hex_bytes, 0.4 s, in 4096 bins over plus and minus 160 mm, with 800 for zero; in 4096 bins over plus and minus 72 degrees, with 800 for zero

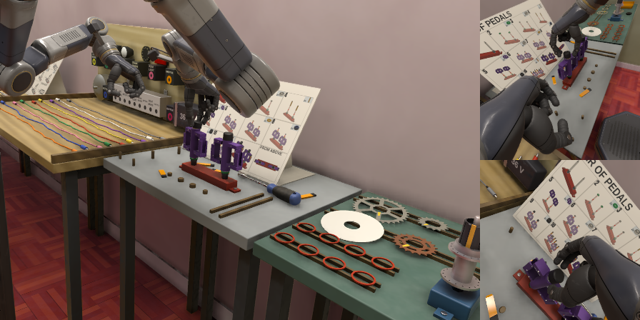R -99 238 1084, 0 100 0, 47 0 88, 35, tips 15 22 124, 24 72 125, 7 72 125, -10 40 66, -22 39 59. L -318 210 1156, 3 88 -47, -100 0 -6, 14, tips 18 -27 106, 17 -67 108, 6 -44 74, -10 -40 66, -21 -39 60. Base. Camera 390, 3 30 95, 100 -9 0

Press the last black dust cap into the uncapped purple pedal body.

801805804800800800B8B7FE83F8008007C38008007CC800800800800800800800800800800800800800DB7800800800800800800800800800800800800800800800800800800
